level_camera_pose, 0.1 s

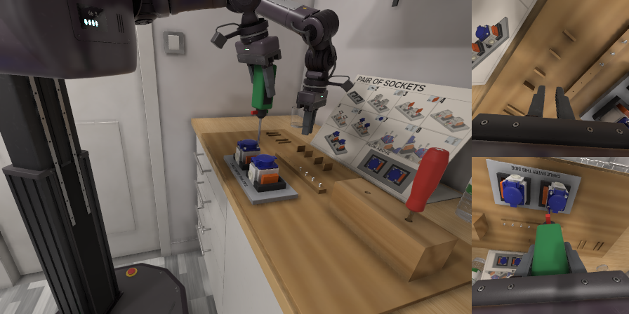R 76 84 611, 29 94 18, -53 0 85, 42. L 234 211 700, 0 100 0, -63 0 -78, 17. Base. Camera 317, 2 41 91, 100 -5 0
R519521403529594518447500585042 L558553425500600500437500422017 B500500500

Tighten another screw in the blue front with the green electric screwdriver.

R519523403529594518448500585032 L559553425
